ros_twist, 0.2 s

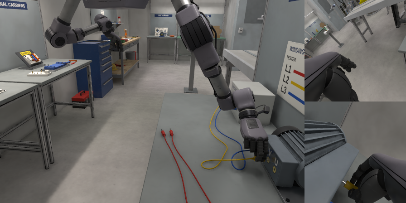R -53 -683 918, -11 -17 -98, -86 -48 18, 9, tips 14 34 124, 21 58 125, 5 58 125, -12 42 56, -28 40 51. L 347 331 1164, 0 0 -100, -100 0 0, 96, tips 15 12 123, 26 -105 124, 5 -106 125, -16 -106 122, -40 -102 103. Base. Camera -814 -722 1371, 79 51 -35, 55 -84 1

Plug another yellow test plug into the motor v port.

right_twist: {linear: {x: 0.017, y: -0.025, z: 0.006}, angular: {x: 0.00, y: 0.00, z: 0.00}}
right_gripper: {position: 0.000}
right_thumb: {thumb_x: 0.000, thumb_y: 0.000, thumb_z: 0.000}
right_index: {index_x: 0.000, index_y: 0.000, index_z: 0.000}
right_middle: {middle_x: 0.000, middle_y: 0.000, middle_z: 0.000}
right_ring: {ring_x: 0.000, ring_y: 0.000, ring_z: 0.000}
right_little: {little_x: 0.000, little_y: 0.000, little_z: 0.000}
left_twist: {linear: {x: 0.000, y: 0.000, z: 0.000}, angular: {x: 0.00, y: 0.00, z: 0.00}}
left_gripper: {position: 0.096}
left_thumb: {thumb_x: 0.000, thumb_y: 0.000, thumb_z: 0.000}
left_index: {index_x: 0.000, index_y: 0.000, index_z: 0.000}
left_middle: {middle_x: 0.000, middle_y: 0.000, middle_z: 0.000}
left_ring: {ring_x: 0.000, ring_y: 0.000, ring_z: 0.000}
left_little: {little_x: 0.000, little_y: 0.000, little_z: 0.000}
cmd_vel: {linear: {x: 0.000, y: 0.000}, angular: {z: 0.00}}
